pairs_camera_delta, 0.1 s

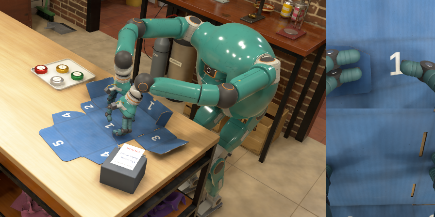R -173 1 1611, -10 80 59, -66 -50 56, 126, tips 0 -75 146, 12 73 147, -12 74 146. L -197 71 1491, -55 70 46, -52 -72 47, 46, tips 0 32 129, 12 -32 131, -12 -30 128. Base. Camera 1716, 15 -83 -54

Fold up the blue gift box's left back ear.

R: position x=-1 y=+10 z=+8 rotation rx=+0.9 ry=+0.0 rz=-0.6 grip=-9 thumb thumb_x=+0 thumb_y=+8 thumb_z=+3 index index_x=+0 index_y=-16 index_z=+4 middle middle_x=+0 middle_y=+0 middle_z=+1 | L: position x=+14 y=-10 z=-23 rotation rx=+0.3 ry=+0.1 rz=+0.1 grip=+1 thumb thumb_x=+0 thumb_y=+0 thumb_z=+1 index index_x=+0 index_y=+1 index_z=-1 middle middle_x=+0 middle_y=+0 middle_z=+3
